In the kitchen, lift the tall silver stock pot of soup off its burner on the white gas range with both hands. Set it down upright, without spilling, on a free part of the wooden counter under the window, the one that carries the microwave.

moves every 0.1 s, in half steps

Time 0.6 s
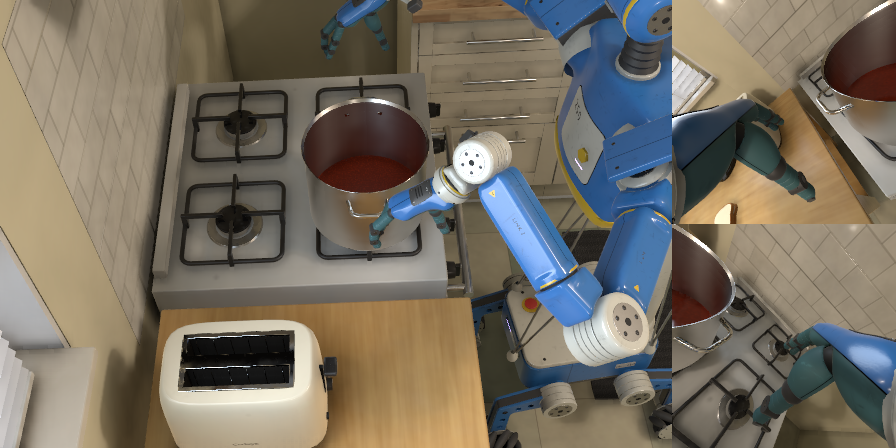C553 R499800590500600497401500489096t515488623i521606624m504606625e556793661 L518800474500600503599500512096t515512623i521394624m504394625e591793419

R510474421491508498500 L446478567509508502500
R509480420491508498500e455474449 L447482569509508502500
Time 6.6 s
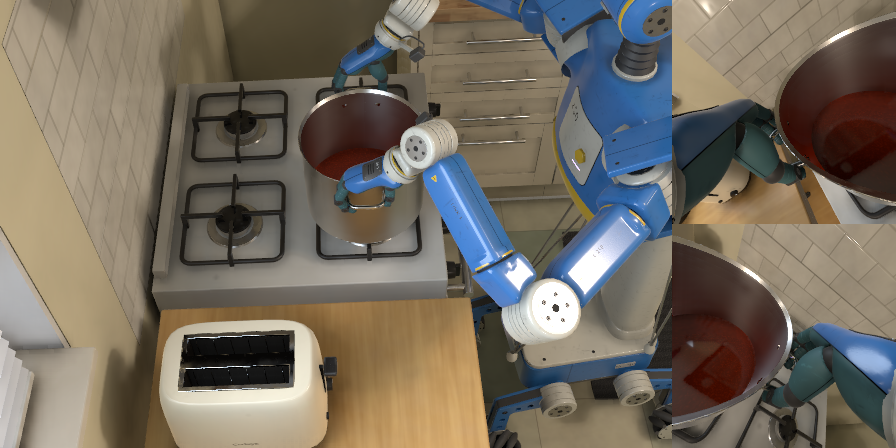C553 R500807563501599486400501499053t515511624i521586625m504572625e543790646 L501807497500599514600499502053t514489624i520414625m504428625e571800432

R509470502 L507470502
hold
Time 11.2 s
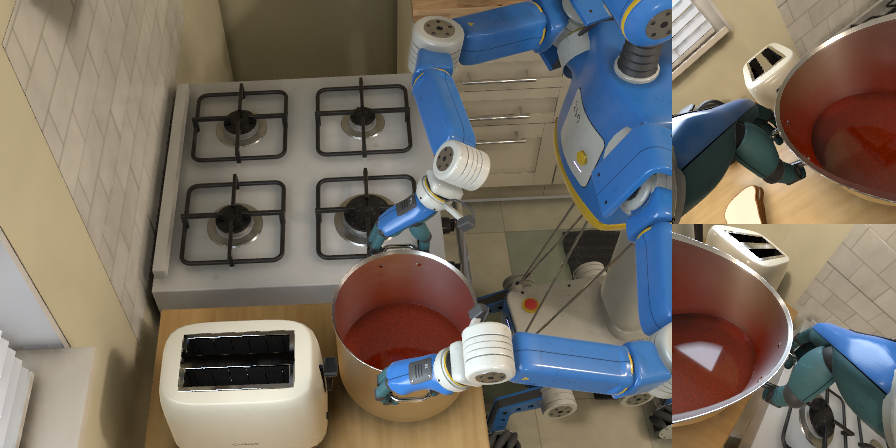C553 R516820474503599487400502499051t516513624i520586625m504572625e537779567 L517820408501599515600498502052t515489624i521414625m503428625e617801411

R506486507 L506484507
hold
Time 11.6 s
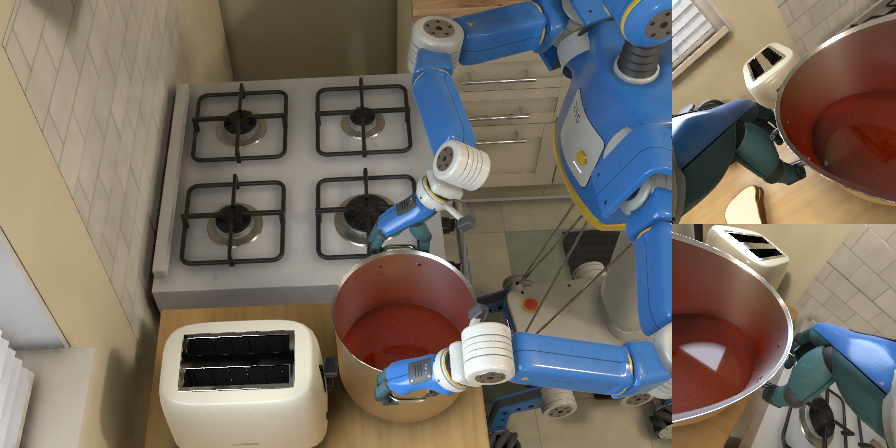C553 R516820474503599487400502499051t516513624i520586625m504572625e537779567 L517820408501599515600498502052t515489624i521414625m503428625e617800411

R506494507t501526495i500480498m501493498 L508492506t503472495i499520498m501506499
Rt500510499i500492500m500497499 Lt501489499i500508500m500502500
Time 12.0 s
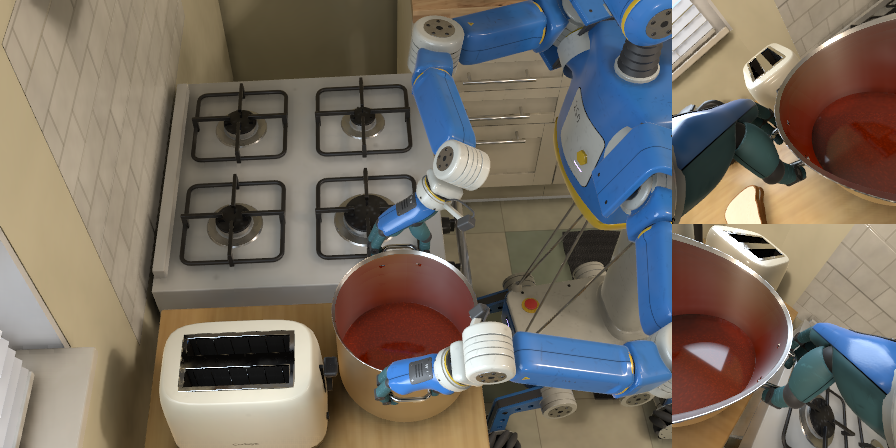C553 R516820474502599486400502499055t516511624i521587625m504573625e537779567 L517820408501599515600499502056t514491624i521412625m503426625e617801411

Rt500496500i500505500m500505500 Lt500504500i500496500m500496499
Rt500486500i500514500m500520500 Lt501514500i500486500m500481500
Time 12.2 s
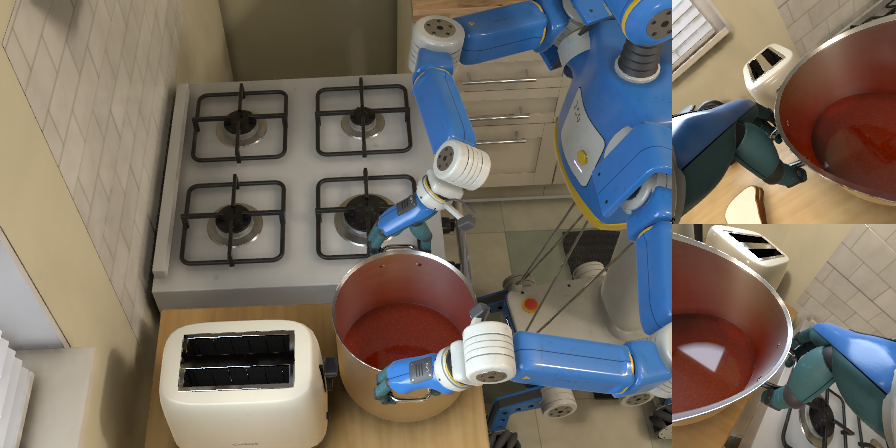C553 R516820475502599486400502499060t516509624i521591625m504576625e537779567 L517819408501599515600499502061t514493624i521409625m503423625e617801411

Rt500481500i500517499m500534499 Lt502519499i501483499m501468499
Rt500484500i500512499m500527500 Lt501517499i500487499m502468498
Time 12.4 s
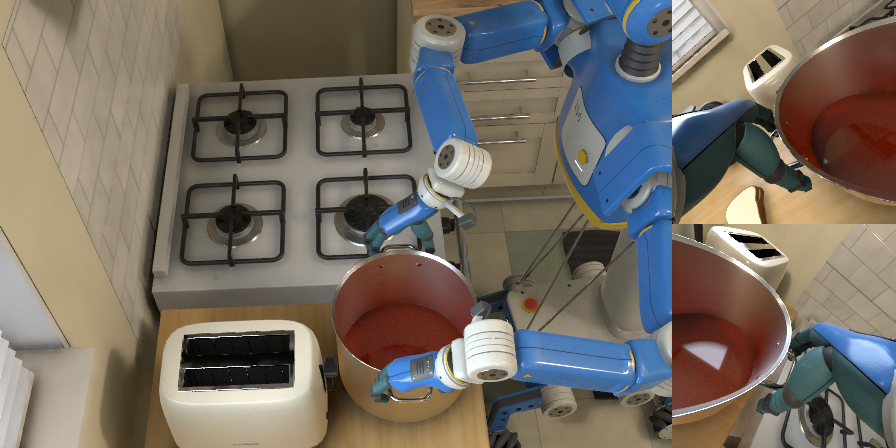C553 R516820475502599486400502499091t515495624i521604625m504598625e537779567 L517819409501599514600499502092t516506624i521396625m503403626e617800411

Rt500491499i500505499m500514500 Lt500508499m501483499
Ri500498500m500501500 Li500502501m500498500
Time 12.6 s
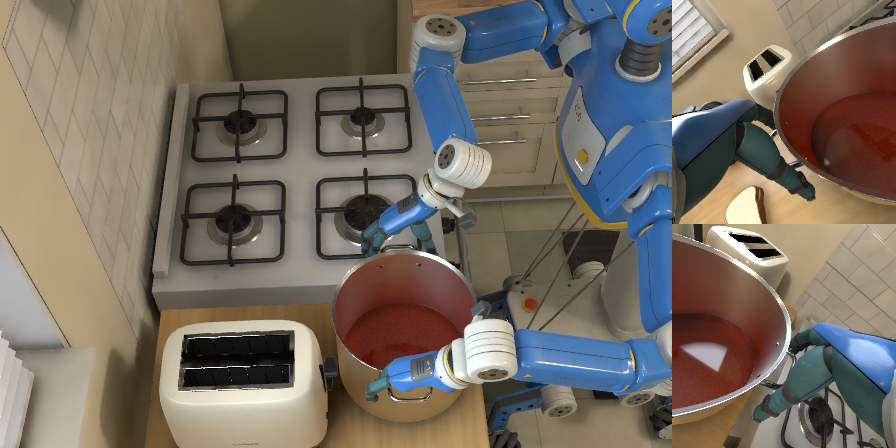C553 R516820475502599486400502499096t515491624i521606624m504605625e537779566 L517819409501599514600499502096t515511623i521395624m504392624e617801411

R502496501i500498501 Lt500499500m500504501
R503490503 L502492501
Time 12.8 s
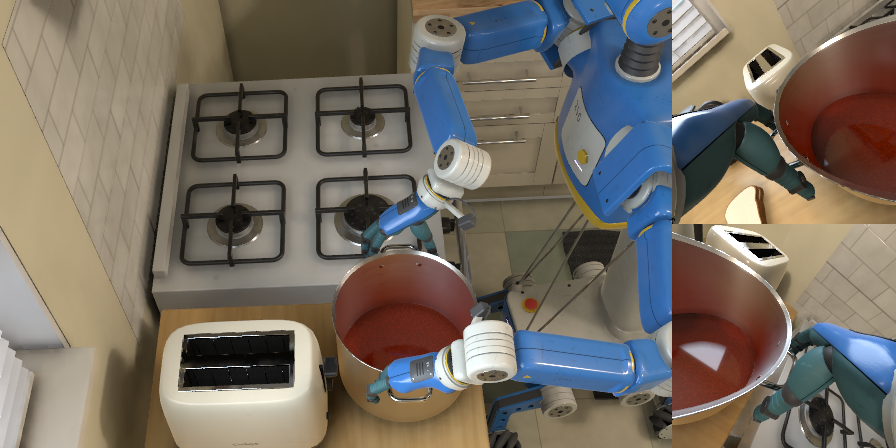C553 R516820475502599486400502499096t516490624i521604625m504604625e537779566 L517819409501599514600499502096t515510624i521396625m504395625e617801411

R503480503 L502484501
R504456509 L504458499m500501500
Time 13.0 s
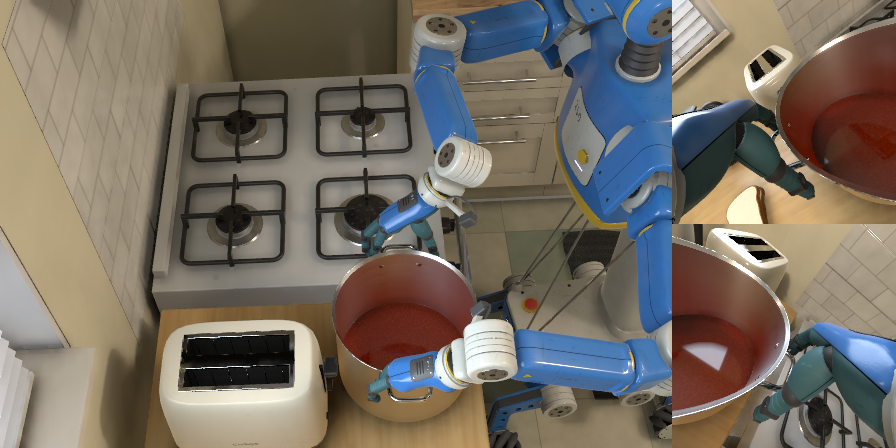C553 R516818475502599486400502499096t516490623i521604625m504604625e537778566 L517818409501599515600499502096t515510623i521397625m504395625e617800411

R505432513 L507432494
R511408520 L513408486498502500500
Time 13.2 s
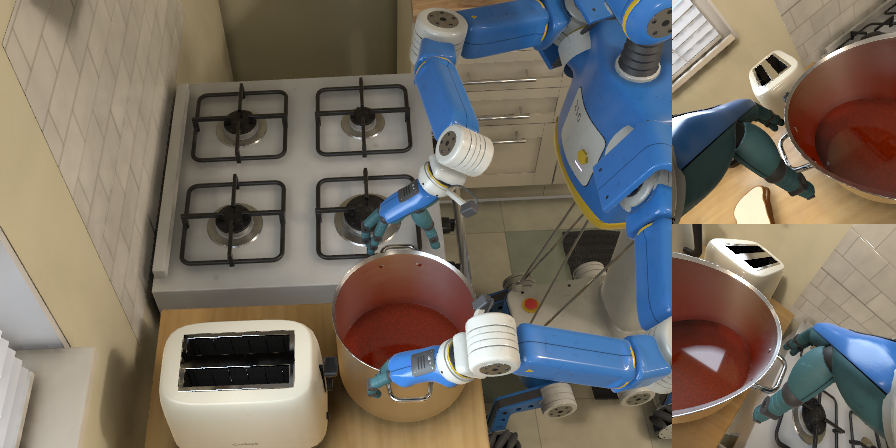C553 R517811476502599486400502499096t516490623i521604625m504604625e538775567 L518811407501599515600499502096t515510623i521396625m504396625e615798411

R518398524e516430515 L520398483
R527402526 L527402483
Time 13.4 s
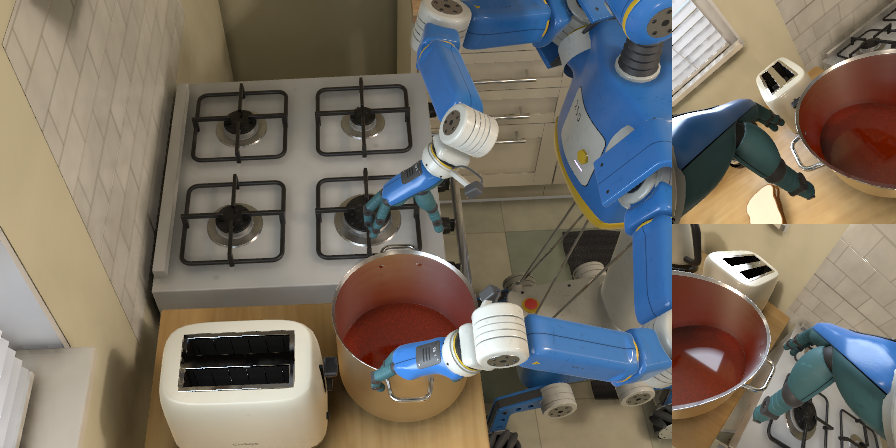C553 R518801478502599486400502499096t516490623i521604625m504604625e539769568 L519801405501599514600499501096t515510623i521396625m504396625e613794412

R531414525 L531412484
R528438520 L528438487
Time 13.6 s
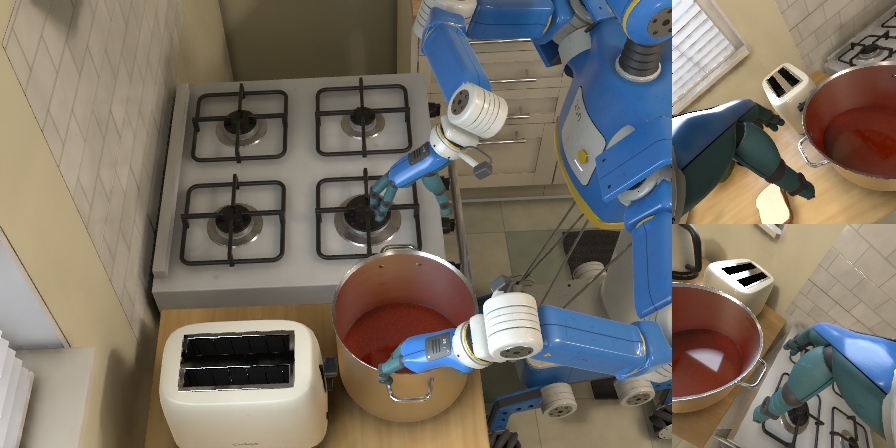C553 R522793480502599486400502499096t516490623i521604625m504604625e540763570 L523793403501599514600499501096t515510623i521396625m504396625e613790412

R520460514 L520460491
R510482508 L511482495
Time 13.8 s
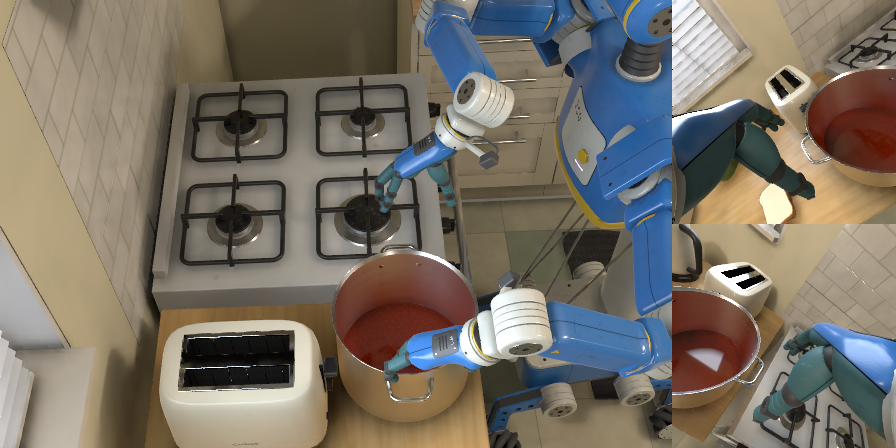C553 R523790481502599486400502499096t516490623i521604625m504604625e541760571 L524790403501599514600499501096t515510623i521396625m504396625e613789412

hold
hold
R502496501
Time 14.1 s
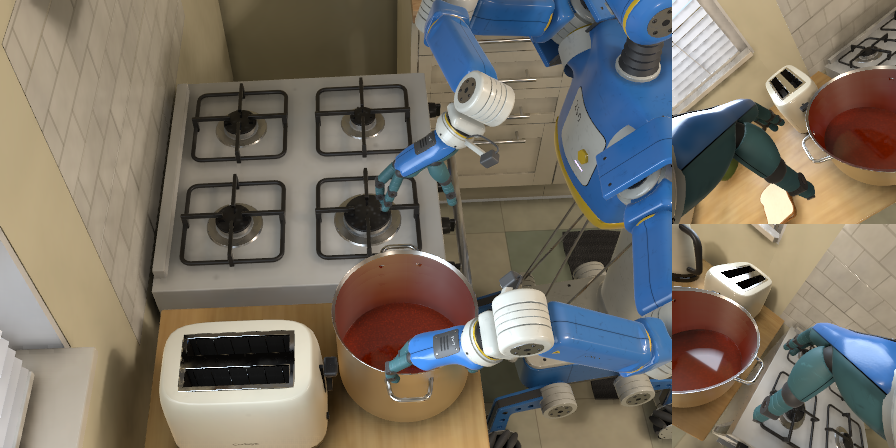C553 R523790481502599486400502499096t516490623i521604625m504604625e541760571 L524790402501599514600499501096t515510623i521396625m504396625e613788412

hold
hold
hold
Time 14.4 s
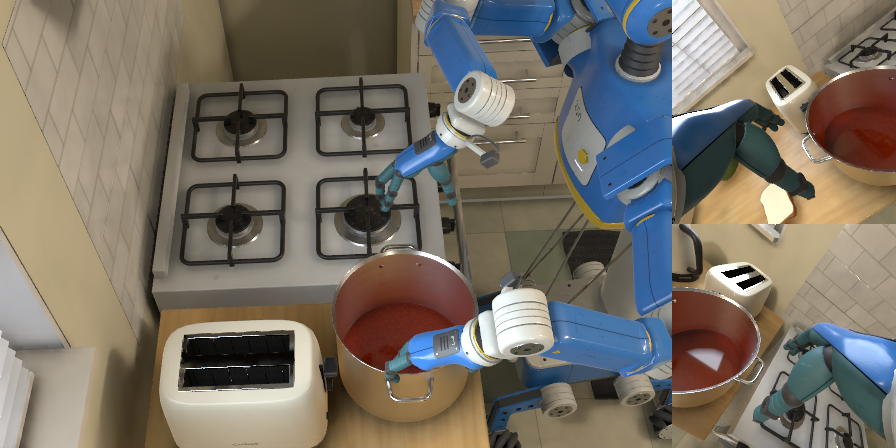C553 R523790481502599486400502499096t516490623i521604625m504604625e541760571 L524790402501599514600499501096t515510623i521396625m504396625e613788412

hold
R501498506 L501496506
hold
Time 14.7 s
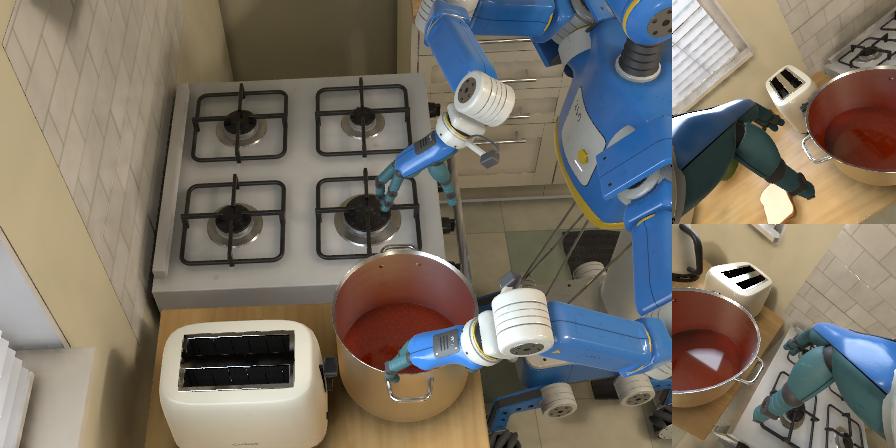C553 R523790481502599486400502499096t516490623i521604625m504604625e541760571 L524790402501599514600499501096t515510623i521396625m504396625e613788412

R501496506
hold
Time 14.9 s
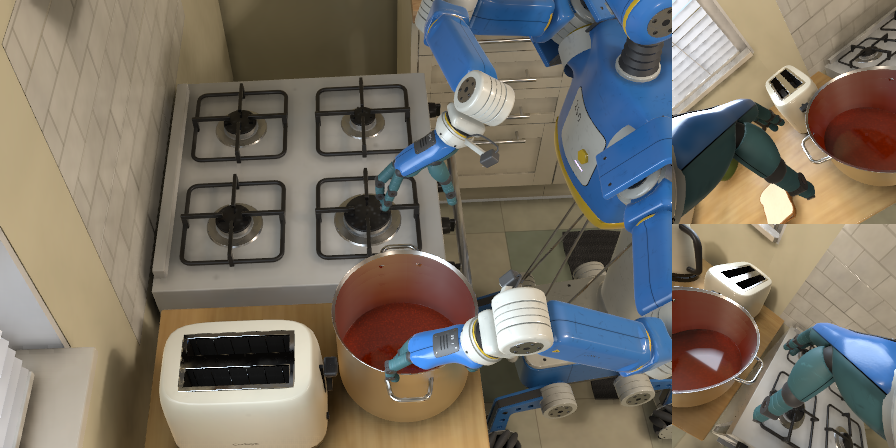C553 R523790482502599486400502499096t516490623i521604625m504604625e541760571 L524790403501599514600499501096t515510623i521396625m504396625e613788412

hold
hold
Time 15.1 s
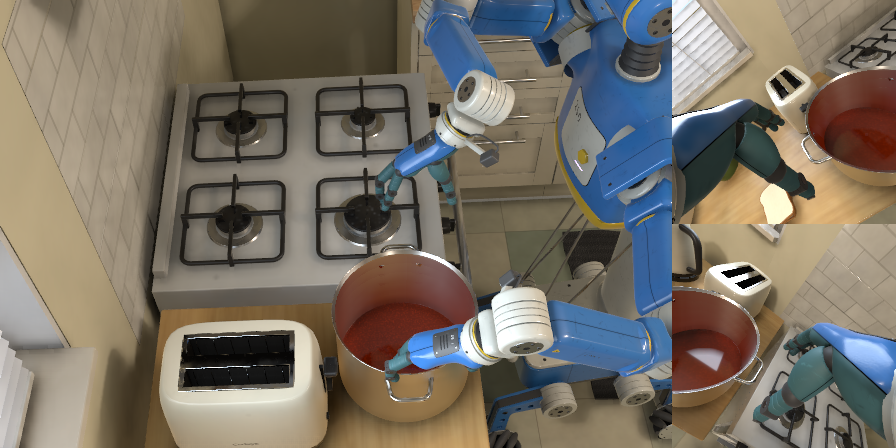C553 R523790482502599486400502499096t516490623i521604625m504604625e541760571 L524790403501599514600499501096t515510623i521396625m504396625e613788412

hold
hold
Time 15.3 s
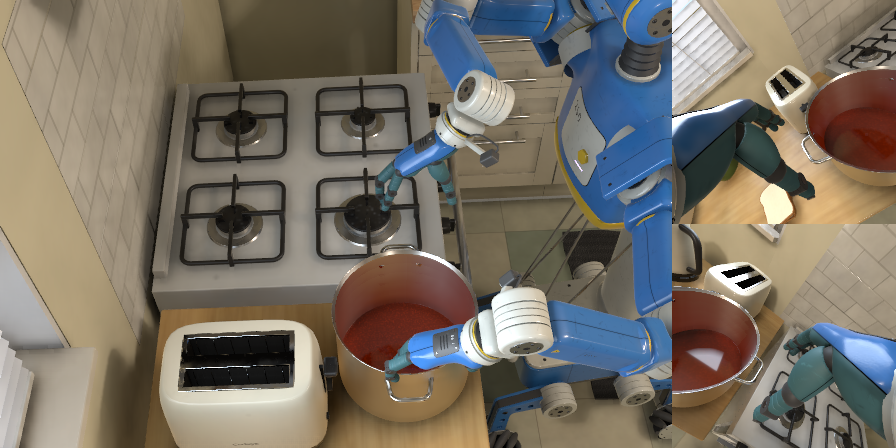C553 R523790482502599486400502499096t516490623i521604625m504604625e541760571 L524790403501599514600499501096t515510623i521396625m504396625e613788412

hold
hold
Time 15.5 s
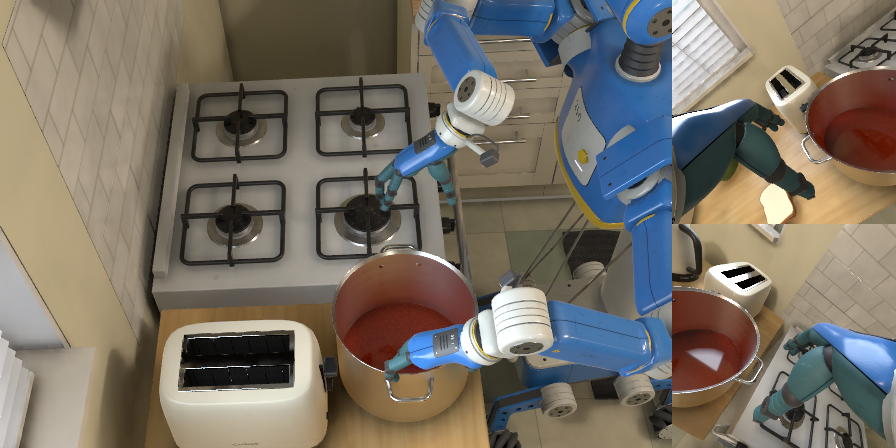C553 R523790482502599486400502499096t516490623i521604625m504604625e541760571 L524790403501599514600499501096t515510623i521396625m504396625e613788412

hold
hold
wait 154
done
